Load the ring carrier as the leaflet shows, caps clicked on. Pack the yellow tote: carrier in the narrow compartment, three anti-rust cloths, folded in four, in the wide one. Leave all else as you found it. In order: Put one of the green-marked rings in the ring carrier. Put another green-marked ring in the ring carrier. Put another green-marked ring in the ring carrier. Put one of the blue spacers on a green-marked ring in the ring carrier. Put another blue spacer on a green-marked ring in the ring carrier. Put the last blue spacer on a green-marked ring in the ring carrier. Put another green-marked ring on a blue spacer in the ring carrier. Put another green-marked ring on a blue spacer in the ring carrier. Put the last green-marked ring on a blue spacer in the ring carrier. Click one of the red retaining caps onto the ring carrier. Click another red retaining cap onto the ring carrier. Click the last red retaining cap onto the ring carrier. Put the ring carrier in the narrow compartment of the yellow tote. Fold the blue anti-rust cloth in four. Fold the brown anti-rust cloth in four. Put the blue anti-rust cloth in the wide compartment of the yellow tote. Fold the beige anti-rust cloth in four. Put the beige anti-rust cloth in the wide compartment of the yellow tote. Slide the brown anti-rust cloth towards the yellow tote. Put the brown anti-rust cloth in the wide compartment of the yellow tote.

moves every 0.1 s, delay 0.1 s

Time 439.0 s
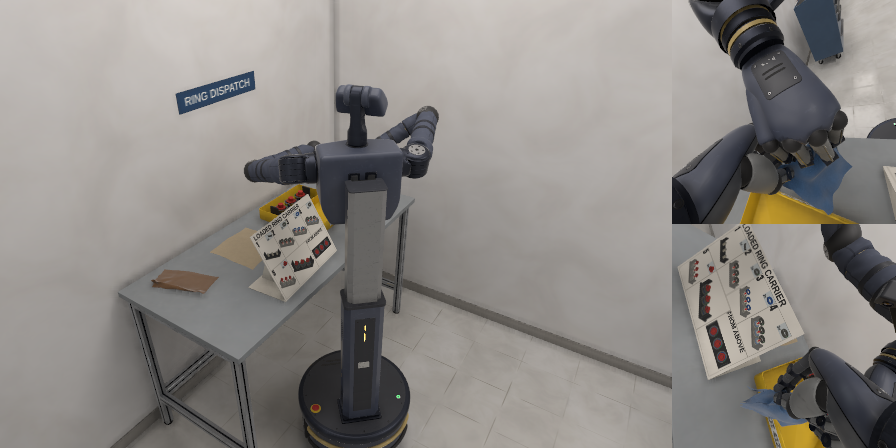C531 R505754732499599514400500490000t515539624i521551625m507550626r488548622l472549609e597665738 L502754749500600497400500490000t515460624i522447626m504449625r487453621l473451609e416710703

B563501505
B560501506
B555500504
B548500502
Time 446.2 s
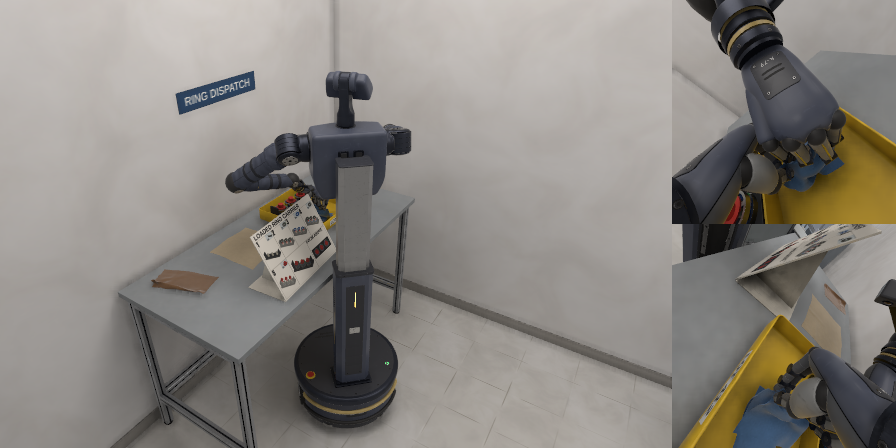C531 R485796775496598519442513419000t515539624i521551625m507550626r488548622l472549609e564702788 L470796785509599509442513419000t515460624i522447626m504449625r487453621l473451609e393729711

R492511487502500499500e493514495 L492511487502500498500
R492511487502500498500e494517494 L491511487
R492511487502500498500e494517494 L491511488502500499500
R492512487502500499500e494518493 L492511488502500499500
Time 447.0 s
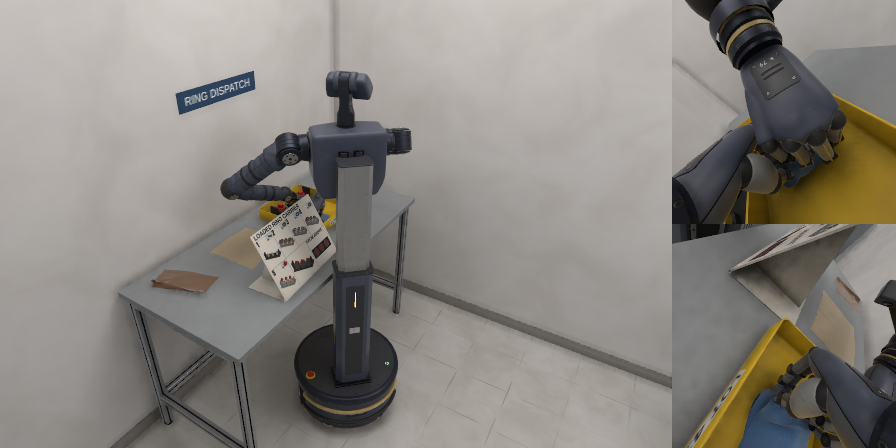C531 R478806765499597525443520420000t515539624i521551625m507550626r488548622l472549609e557713783 L464806774513598515443520420000t515460624i522447626m504449625r487453621l473451609e390731698

R495507491502500499500e493507496 L494507491
R496505493502500499500e496510495 L495505493502500499500
R497504494e498510495 L496504495
R499503496501501499500e499506497 L498502497
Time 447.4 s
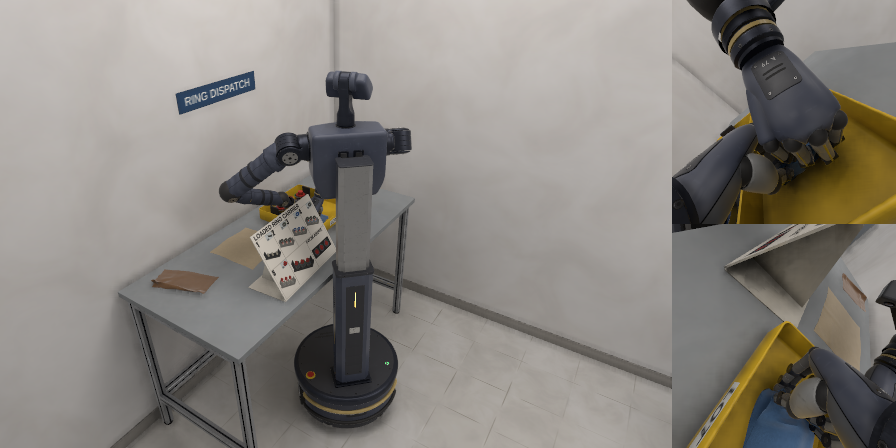C531 R476808761501596528443523421000t515539624i521551625m507550626r488548622l472549609e553716782 L461809771515597517443523421000t515459624i522447626m504449625r487453621l473451609e390731693

R500501499 L499501499
hold
hold
Rt505534482i498484492 Lt505467482
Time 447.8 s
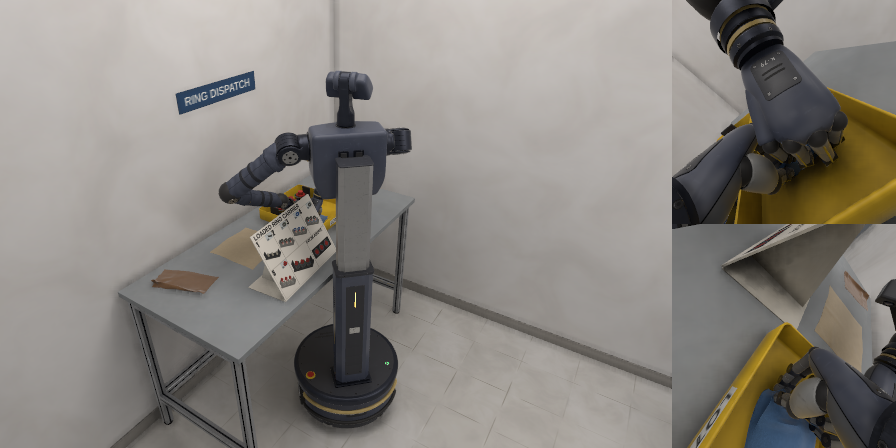C531 R475809760502596529443524422000t515539624i521551625m507550626r488547622l472549609e553717781 L461809770515597518443523421000t515459624i522447626m504449625r487453621l473451609e390732692

Rt503524489i499492496m498494496r499505500l499505501 Lt503477489i498513494m501504497r500495501l498495500
Rt501503497i499506499m498507499r500511500l499512501 Lt501498497i499497498m500492499r499485501l498489501
Rt500488500i500516501m498513500r499523502l500516500 Lt500514500i499484500m500487499r499482500l499479501
Rt501484501i500516501m499517500r500518500l501517500 L500500500t500517501i500486499m500484500r501487500l501485500
Rt500484502i500512501m499514500r500510499l501510499 Lt500517502i500488500r501491500
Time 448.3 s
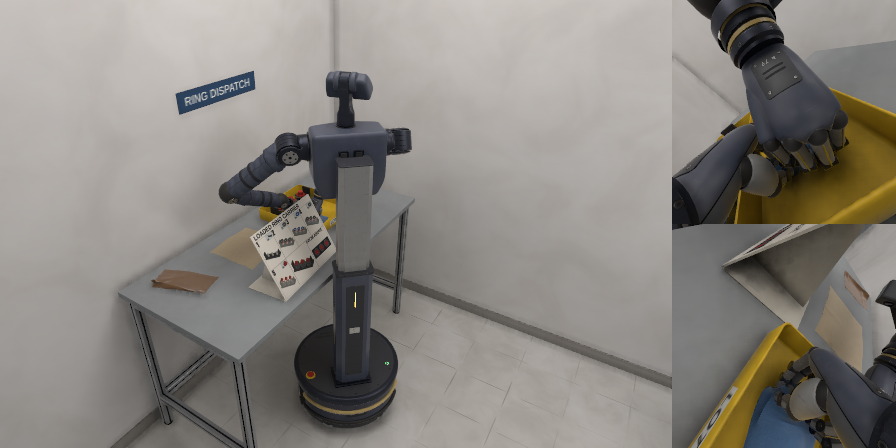C531 R476809760502596529443525422003t515539623i521558625m505556625r487559622l471560610e553717781 L460810770515597518443523421004t515461623i521441625m504442624r487440622l471439610e390731692

Rt500493501i500504500m500506500l501505499 Lt500507501i500497500m500495501l501497499
Rt500499500 Lt500501500
Li500501500
hold
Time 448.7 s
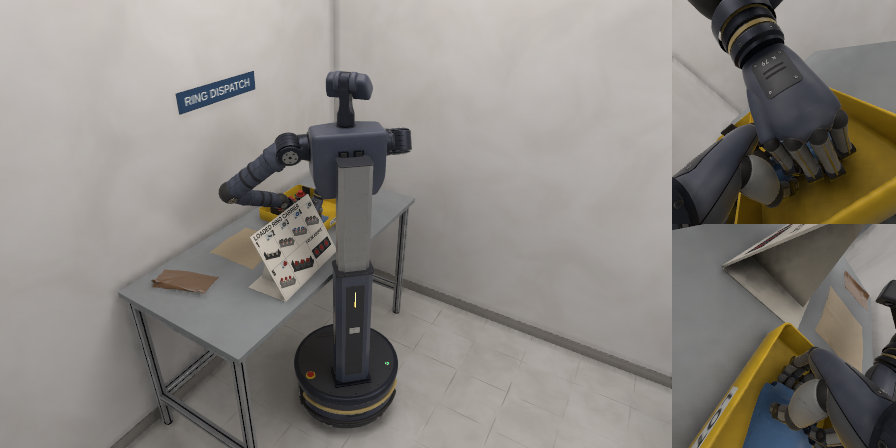C531 R476809760502596528443524422028t515525625i521569626m504569626r487569621l473571609e553717781 L461810770515597518443523421029t515475624i521432625m504431625r488431622l472429609e390731692

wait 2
R500499500t500497500i500503500m500503500r500503500l500503500 L500499500t500503500i500497500m500497500r500497500l500497500
R499497499 L500497499
R499495498i500502500 L499494499m500498500
R499492498499500500500t500497500i500502500m500503500r500503500l500503500 L499492498t500504500i500496500m500497500r500496500l500496500
R499487499498500501500t500496500i500503500m500503500r500503500l500504500 L499488499499500500500t500503500i500497500m500497500
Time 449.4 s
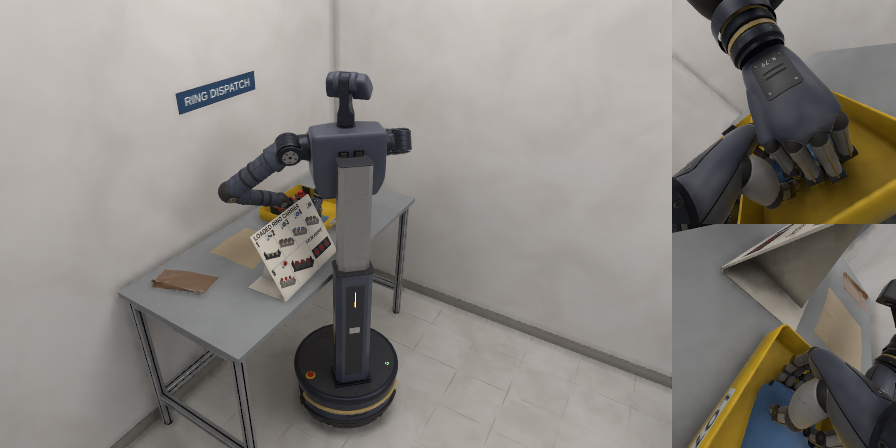C531 R475808760502596528443524422034t515523625i521571626m504571626r487572622l472573609e553717781 L460808769515597518443523421034t515478624i521429625m504428626r488428622l472427609e389731692

R499483500498500502500t500497500l500503500 L499484499497500501500
R501480501497501502500 L499479500496500502500
R503478504495503502500t500497500i500502500m500502500r500502500l500502500 L497477502496500503500t500502500i500498500m500498500r500498500l500498500
R506476509494505502500 L494476503496498503500
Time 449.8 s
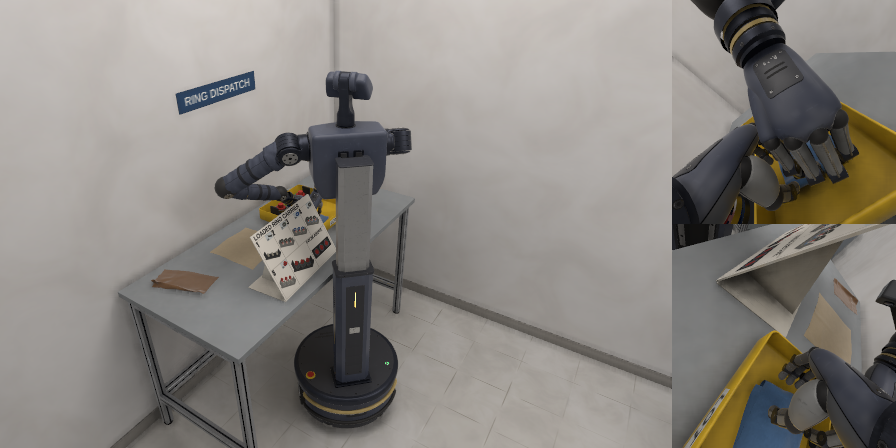C531 R475800760500597524442520421040t515519625i521574626m504574626r487575622l472577609e556714783 L460800769513598514443519420040t515481624i521426625m504426626r487425622l472423609e386726693

R509476513493507502500t500498500 L490476504496496503500t500502500
R512477518493510501500 L486476504496495503500
R515478522493513500500e526488504 L482477506497494503500
R516479524493515499500e525486504 L480478506498493502500
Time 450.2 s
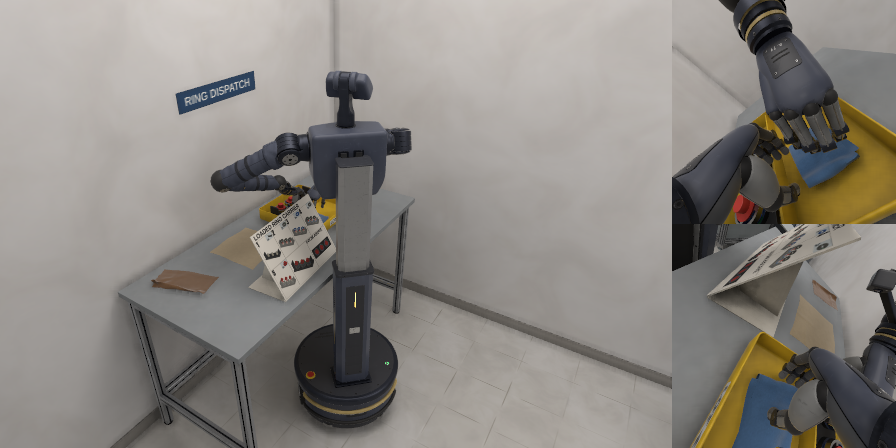C531 R479790766500599515432511428043t515517625i521576626m504576626r487576622l472578609e565710785 L454790771508599509447512416044t515482624i521424625m504424626r487424622l472422609e382719695

R516481524494516499500t500499500i500501500m500501500r500501500l500501500 L479480506498493502500t500501500i500499500m500499500r500499500l500498500
R514482522495516499500 L481482506498493502500
R512485519495516499500l500501500 L484484506499493502500
R508488515496516500500 L488487505499494501500
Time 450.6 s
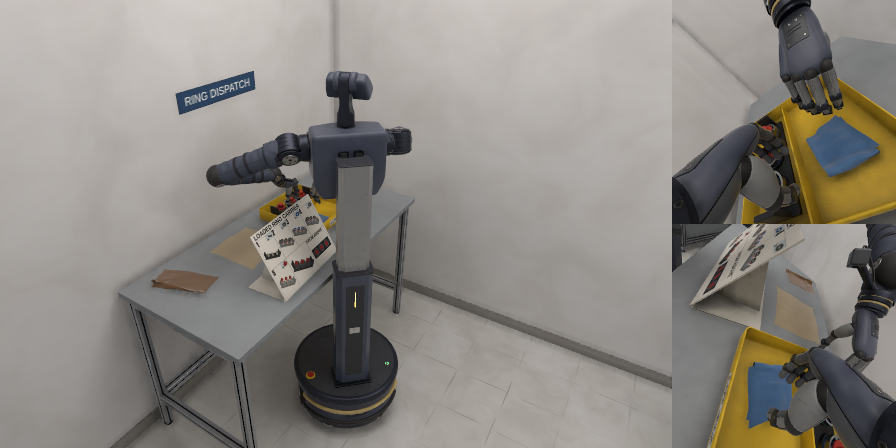C531 R486782776504600506417506445045t515517625i521577626m504577626r487577622l472579609e576705786 L446782773504600507456508410045t515483624i521423625m504423626r487423622l472420610e379713693

R505490511498517500500 L491490504499495501500
R502492507500517500500 L495492503499495500500
R501494505500517501500e507490501 L497494502499495500500
R500495505500517501500 L497495503499495500500
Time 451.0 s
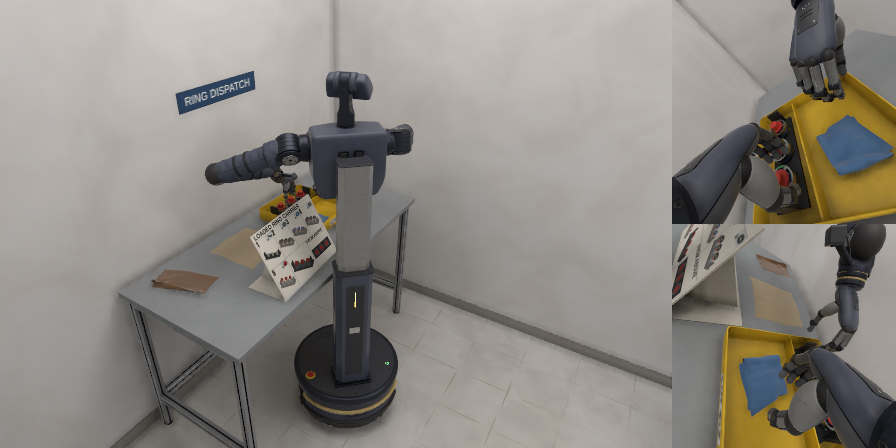C531 R488778780504600502406505467045t515517625i521577626m504577626r487577622l472579609e582702786 L442778775503600506464507407045t515483624i521423625m504423626r487423622l472420609e378711693

R500495505500517500500 L497495503500495500500
R500494505501518500500 L498495503500495500500e499497503
R500494504501518500500 L498495502499495501500e499497503
R500495504500517501500 L497494503499495501500
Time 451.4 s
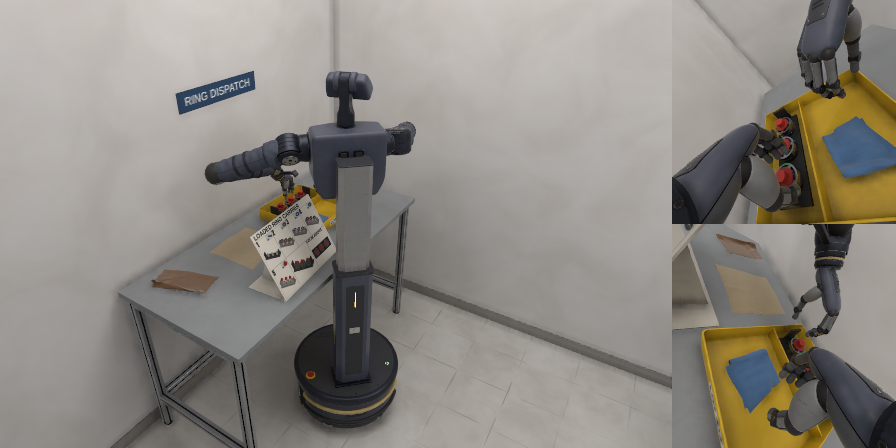C531 R488775782504600501400504493045t515517625i521577626m504577626r487577622l472579609e584699786 L441776776503600505471506405045t515483624i521423625m504423626r487423622l472420609e378710693

R500495504500517501500 L498495502499496500500
R500495505500518500500 L498494503499496500500
R500495505500518500500 L498494503499495500500
R500495504500517501500 L497495503500495500500
